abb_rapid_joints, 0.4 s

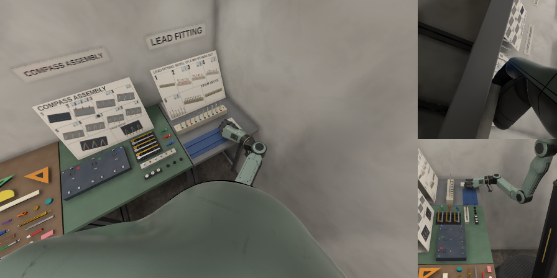R joints 17 10 85 83 -71 -156, 693 54 829, 93 28 -24, -24 95 18, 0, tips 21 49 128, 25 63 130, 8 52 86, -13 49 76. Torso joints 563. Base. Head 14 56. Camera 98 17 1531, 54 14 -83, 25 -97 0
MoveAbsJ [16.6,10.5,85.2,82.8,-70.6,-155.5], vmax, fine, tool0;
g_MoveTo 0.0;
Set_thumb [21.1,48.6,127.9];
Set_index [25.2,62.9,129.9];
Set_middle [8.2,52.2,86.1];
Set_ring [-13.3,48.7,76.1];
Set_torso [563.5];
Set_base [0.0,0.0,0.0];
Set_head [14.3,56.2];

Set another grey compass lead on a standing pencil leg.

MoveAbsJ [16.5,10.4,86.7,82.1,-70.8,-153.4], vmax, fine, tool0;
g_MoveTo 0.5;
Set_thumb [23.2,52.1,126.4];
Set_index [25.4,59.6,128.1];
Set_middle [8.3,52.3,79.4];
Set_ring [-13.3,49.2,71.0];
Set_base [0.3,0.0,0.0];
